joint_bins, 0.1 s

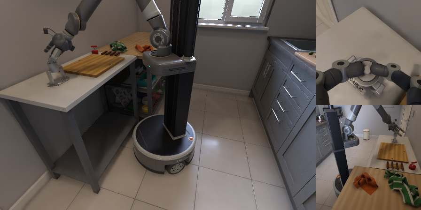R joints 34 22 25 116 46 -1 27, 717 -105 1000, 71 -3 -71, 3 -100 7, 9, tips 0 -19 158, 30 111 168, 0 13 160, -30 111 168. Torso joints 717. Base. Camera 479 989 1315, -32 -76 -56, -93 38 1

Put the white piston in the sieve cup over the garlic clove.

128 128 128 128 128 128 128 0 128 128 128 128 128 128 128 128 128 128 128 128 128 128 128 128
